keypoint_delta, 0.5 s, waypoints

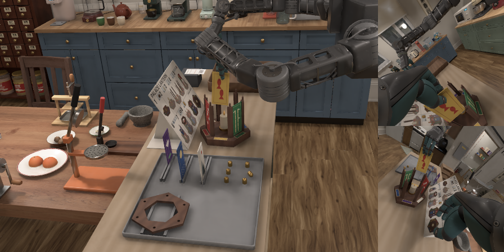R 77 692 1991, 0 100 0, -59 0 -81, 28, tips 15 26 124, 24 68 125, 6 69 125, -10 41 66. L 92 661 1612, 2 100 8, -41 8 -91, 0, tips 15 -39 124, 20 -52 126, 4 -51 125, -12 -49 121. Base. Camera 988, -4 48 88, 100 7 0

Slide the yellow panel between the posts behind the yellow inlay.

R500500500497500496503500504t500500500i500500500m500499499r500500500 L501510499t500485495i499511496m500501499r500502499 B500500500
